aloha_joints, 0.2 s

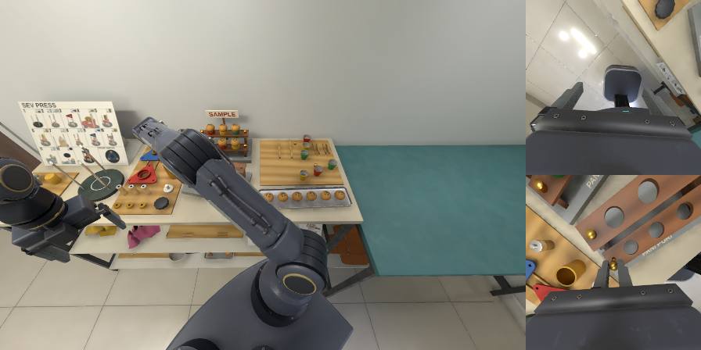R joints -30 63 -38 55 1 73 91, 625 -142 115, 2 -21 -98, -99 -12 0, 15. L joints -22 16 -2 96 -19 76 26, 420 149 249, 0 0 -100, 0 -100 0, 110. Torso joints 538. Base. Head -41 50. Camera 32 -50 688, 48 -42 -77, -66 -75 0
[-0.388, 0.273, -0.037, 1.672, -0.327, 1.334, 0.451, 1.00, -0.517, 1.091, -0.669, 0.952, 0.024, 1.270, 1.589, 0.13, 0.538, 0.000, 0.000, 0.000, -0.716, 0.874]

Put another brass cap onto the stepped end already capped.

[-0.388, 0.273, -0.037, 1.672, -0.327, 1.334, 0.451, 1.00, -0.514, 1.103, -0.666, 0.965, 0.026, 1.245, 1.593, 0.00, 0.538, 0.000, 0.000, 0.000, -0.715, 0.874]
